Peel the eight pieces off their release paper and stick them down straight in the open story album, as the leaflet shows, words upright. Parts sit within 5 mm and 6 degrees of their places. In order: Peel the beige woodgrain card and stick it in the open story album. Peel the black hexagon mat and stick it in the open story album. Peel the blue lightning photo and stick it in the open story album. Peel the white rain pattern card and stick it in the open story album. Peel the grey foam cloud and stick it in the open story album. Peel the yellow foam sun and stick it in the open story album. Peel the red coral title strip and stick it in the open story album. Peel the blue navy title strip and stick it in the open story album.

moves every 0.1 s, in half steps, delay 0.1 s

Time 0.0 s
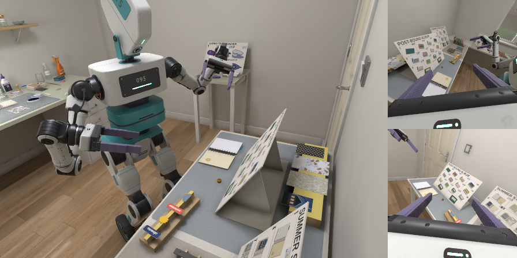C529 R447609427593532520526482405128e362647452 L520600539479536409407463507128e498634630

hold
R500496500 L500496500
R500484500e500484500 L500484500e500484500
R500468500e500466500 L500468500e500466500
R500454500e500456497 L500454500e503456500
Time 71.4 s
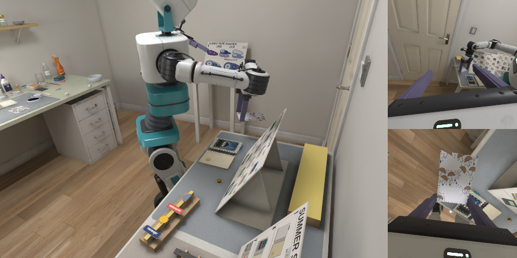C529 R551648541487599500500500400096e549576466 L508575630571536439451463421128e417609652

B462502440
R500500497 B458503433
L500500500 B456503429
B456503429
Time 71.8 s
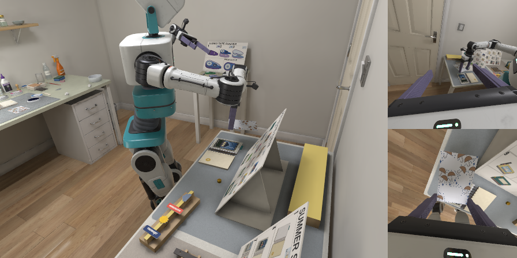C529 R534648520488599502482500402096e520576447 L508575615559536428438463431128e422609654

B458502433
B462502440
B469502450
R502500501499500502500 L500500503 B477501462
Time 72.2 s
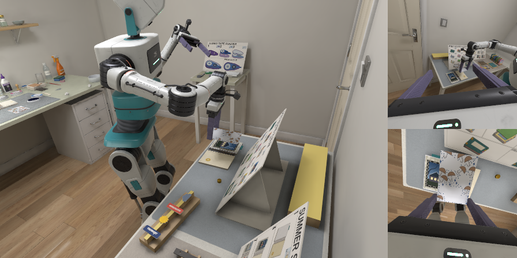C529 R510648500489599505463500407096e482576431 L504574598543536417425463445128e428609654

B486500477
R502500501 B495500491
R502500501 L502502501
hold
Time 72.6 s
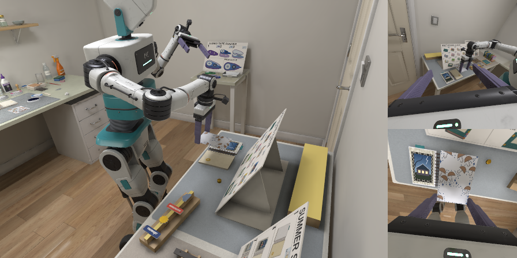C529 R500648494489599505455500411096e467576428 L502574593537536414421463451128e430609654

hold
R500500500
hold
hold
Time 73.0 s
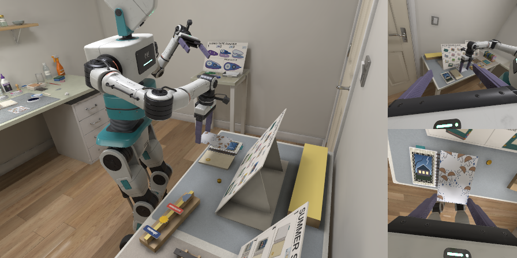C529 R501648494488599505456500410096e467576428 L502575593537535414421463451128e430609654

hold
R503532500
R506564499
R507578501502500501500
R507574501
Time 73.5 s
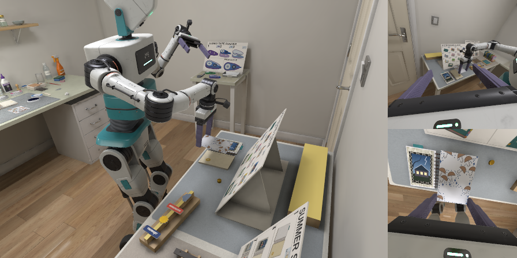C529 R502655494488599505455499410096e467579429 L502575593537536414421463451128e430609654

R506566499
R503554500
R503540500
R501528498501500498510
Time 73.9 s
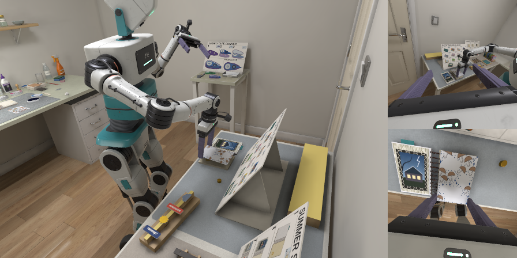C529 R503669494487599506455500410096e467586432 L502575593537536414421463451128e430609654

R500514500500500500506
R500504500
hold
hold
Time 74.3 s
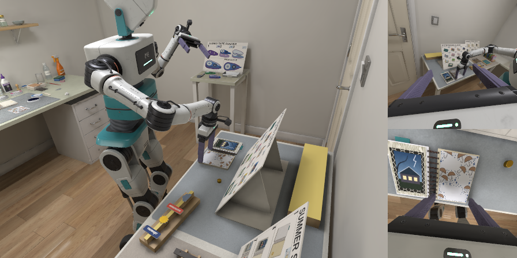C529 R503673494487599506456500410106e467588433 L502575593537536414421463451128e430609654

hold
hold
hold
R509498495495500488460
R518496491489500478460
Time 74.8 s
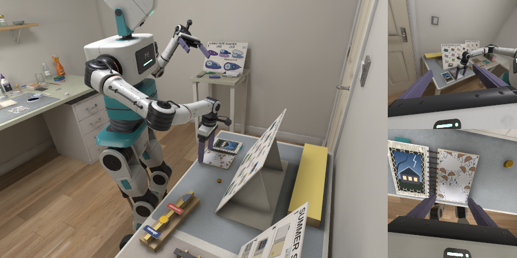C529 R503673494488599506456500410102e467588433 L502575593537536414421463451128e430609654

R522496489488500474461
R522498489486500473500
R522500489486500473500
R522502489488500474500
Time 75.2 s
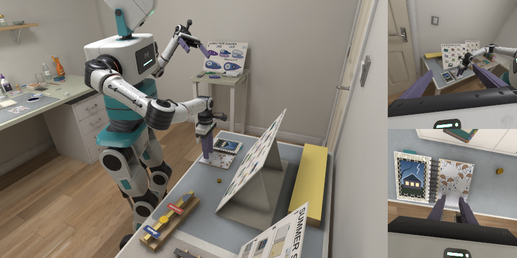C529 R507672492506600497455500410042e466586431 L502575593537535414421463451128e430609654

R522504489488500474500
R519508490488500474500
R512510495493500484500
R503512500
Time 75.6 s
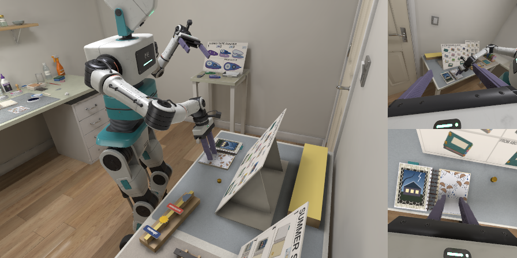C529 R512673489525596487455500411042e466587432 L502575593537535414421463451128e430609654

R500510500
R501504498500500500500
R516494493498500496500
R535484482495500493500e507484501
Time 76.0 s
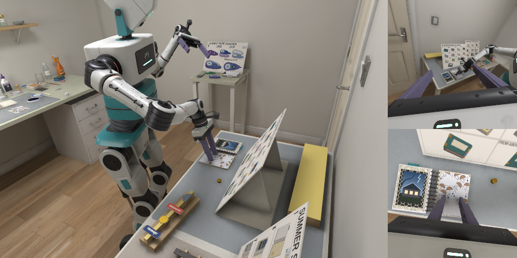C529 R513674489528595486455500411042e466588432 L502575593537535414421463451128e430609654

R557490472496500492500e507482501
R566502467496500492500
R546512476
R516514493
